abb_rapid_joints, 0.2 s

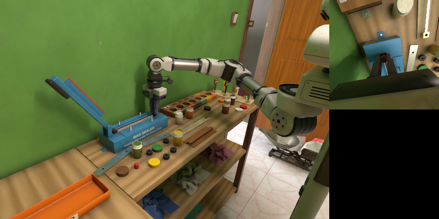R joints 32 102 -85 91 102 -95 -31, 769 131 84, 1 -1 -100, -100 -1 -1, 15. Torso joints 511. Base. Camera 149 743 495, 61 -67 -42, -73 -68 4
MoveAbsJ [32.3,102.3,-85.2,90.9,101.7,-94.8,-31.2], vmax, fine, tool0;
g_MoveTo 15.2;
Set_torso [511.3];
Set_base [0.0,0.0,0.0];

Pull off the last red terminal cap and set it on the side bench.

MoveAbsJ [32.4,102.6,-84.7,90.8,102.1,-95.3,-31.2], vmax, fine, tool0;
g_MoveTo 7.9;
Set_base [-0.1,0.0,0.0];
